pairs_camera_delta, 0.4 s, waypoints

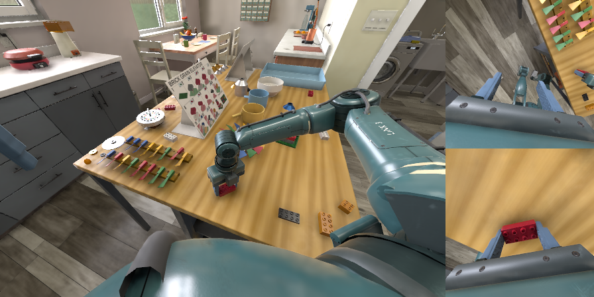R 11 141 545, 0 73 68, 89 -31 33, 63. L -345 31 223, -2 72 69, 90 -28 32, 73. Base. Head -20 44. Camera 1298, 0 -72 -69

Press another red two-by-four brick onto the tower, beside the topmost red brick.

R: position x=+31 y=-69 z=-28 rotation rx=+0.1 ry=-2.3 rz=-2.1 grip=-10 | L: position x=+0 y=+0 z=+0 | base forward=+0 left=+0 turn_left=+0.0 | head pan=+0.1 tilt=+0.0
